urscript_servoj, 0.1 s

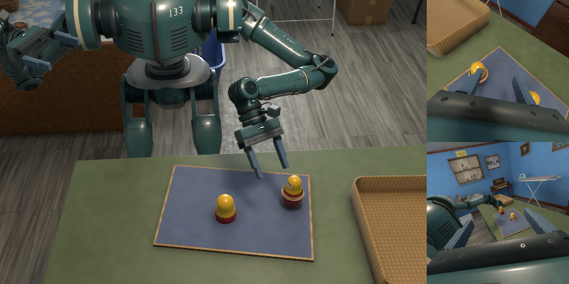R joints -9 46 53 141 -50 70 -24, 282 -230 1141, 41 91 -7, 91 -41 -2, 110. L joints 50 54 -53 122 -155 94 76, 516 290 922, 67 30 -68, 41 -91 1, 66. Torso joints 338. Base. Camera 1231 128 1703, -73 2 -69, 5 100 -2
servoj([-0.1646, 0.8015, 0.9178, 2.4555, -0.8688, 1.2173, -0.4167]) # right
rq_move(0) # right
servoj([0.8780, 0.9353, -0.9322, 2.1333, -2.7035, 1.6447, 1.3192]) # left
rq_move(103) # left
set_torso([0.338])
set_base([0.000, 0.000, 0.0000])

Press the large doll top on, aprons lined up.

servoj([1.0116, 0.7843, -1.0722, 2.0487, -2.7392, 1.8296, 1.4861]) # left
